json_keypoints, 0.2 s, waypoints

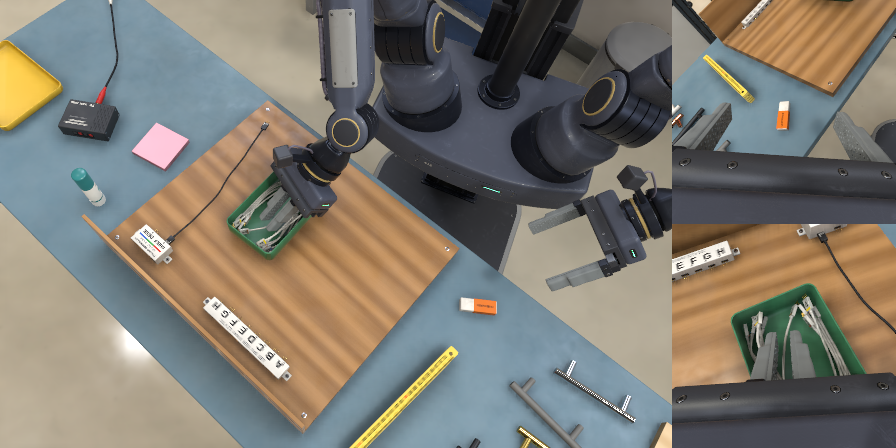R 472 -283 33, 56 -39 -73, -57 -82 0, 13. L 383 144 122, 49 -66 -57, -87 -30 -39, 110. Camera 803 -56 870, -40 -13 -91, -40 92 4
{"right": {"points": [404.6, -236.6, 121.2, 480.9, -269.8, 33.2, 462.3, -296.8, 33.3]}, "left": {"points": [324.2, 222.9, 190.2, 326.1, 123.8, 96.4, 439.1, 163.2, 147.2]}}

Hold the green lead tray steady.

{"right": {"points": [404.6, -236.6, 109.4, 481.0, -269.7, 21.4, 462.3, -296.7, 21.5]}, "left": {"points": [323.9, 222.9, 190.2, 326.0, 123.7, 96.5, 438.9, 163.2, 147.4]}}
